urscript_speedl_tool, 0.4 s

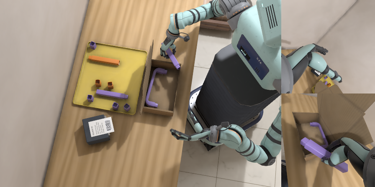R 119 1672 729, 33 92 -22, -88 22 -42, 19, tips 13 25 104, 18 56 105, 4 57 105. L 130 1346 306, -70 0 71, 71 -11 70, 81, tips 13 10 103, 18 -89 104, 3 -89 105. Base. Camera 2567, -2 95 30, 100 2 0

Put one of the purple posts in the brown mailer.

speedl(in_tool([0.180, 0.124, 0.018, -0.20, 0.03, 0.64]), a=5) # right
rq_move(241) # right
set_thumb([0.000, 0.000, 0.000]) # right
set_index([0.000, 0.000, 0.000]) # right
set_middle([0.000, 0.000, 0.000]) # right
speedl(in_tool([0.000, 0.000, 0.000, 0.00, 0.00, 0.00]), a=5) # left
rq_move(0) # left
set_thumb([0.000, 0.000, 0.000]) # left
set_index([0.000, 0.000, 0.000]) # left
set_middle([0.000, 0.000, 0.000]) # left
set_base([0.000, 0.000, 0.000])
